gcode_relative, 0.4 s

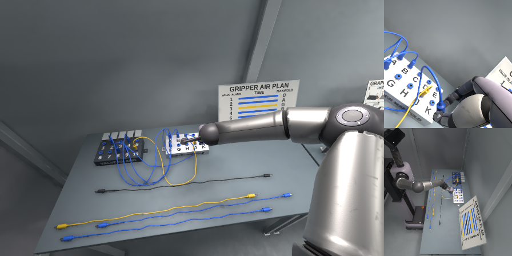R 548 -93 164, 9 7 -99, 99 -15 8, 3, tips 14 29 104, 13 51 105, 5 38 53, -9 36 47. Base. Camera 131 -11 679, 69 -7 -72, -11 -99 0

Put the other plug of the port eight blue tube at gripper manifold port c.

G91 G1 X19.3 Y7.8 Z0.8 A5.6 B-0.5 C-1.0 S0.0
M100 (thumb) -1.2 0.7 -0.7
